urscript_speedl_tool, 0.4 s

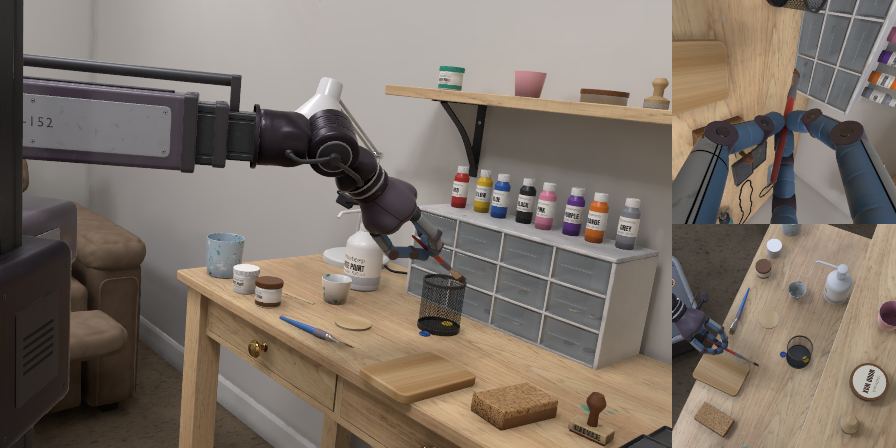R 162 229 992, 66 63 42, 68 -74 5, 3, tips 0 -8 146, 9 5 146, -8 5 146. Camera 1195, 2 20 98, 100 -10 0

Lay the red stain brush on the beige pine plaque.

speedl(in_tool([-0.059, -0.029, -0.052, 0.07, 0.02, 1.10]), a=5)
rq_move(255)
set_thumb([0.000, 0.000, 0.000])
set_index([0.000, 0.000, 0.000])
set_middle([0.000, 0.000, 0.000])
